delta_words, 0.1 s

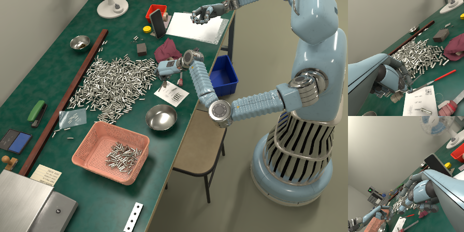R 43 1054 1347, -18 0 -98, -98 0 18, 28, tips 16 67 127, 26 111 128, 7 111 127, -9 63 71, -21 61 63. L -154 1147 1051, 2 100 5, 96 -1 -28, 0, tips 17 -78 126, 25 -95 127, 7 -93 126, -9 -65 58, -22 -63 51. Camera 1996, -8 81 58, 100 10 0

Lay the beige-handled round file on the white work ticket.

R right 0 open 1t500500500i500501500m500501500r499500500l501500500 L left 5 down 33 near 5 tipnear 3 tipleft 1 close 1t500498499i500501500m500501500r499500500l501500500
